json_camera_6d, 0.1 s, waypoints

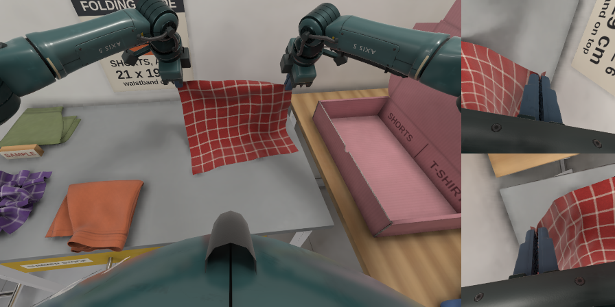R 168 -199 640, -3 26 97, 9 96 -26, 4. L -146 -201 620, -4 26 97, -10 -96 25, 2. Base. Head 0 50. Camera 1313, 0 -64 -76
{"right": {"position": [0.168, -0.199, 0.640], "rotation": [0.995, -0.079, 0.054, 0.090, 0.963, -0.256], "gripper": 0.004}, "left": {"position": [-0.146, -0.201, 0.620], "rotation": [-0.994, 0.091, -0.062, -0.104, -0.962, 0.252], "gripper": 0.002}, "base": [0.000, 0.000, 0.000], "head": [0.000, 0.871]}

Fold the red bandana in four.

{"right": {"position": [0.169, -0.202, 0.649], "rotation": [0.996, -0.080, 0.050, 0.090, 0.962, -0.259], "gripper": 0.004}, "left": {"position": [-0.150, -0.202, 0.626], "rotation": [-0.995, 0.078, -0.064, -0.091, -0.963, 0.253], "gripper": 0.003}, "base": [0.000, 0.000, 0.000], "head": [0.004, 0.871]}
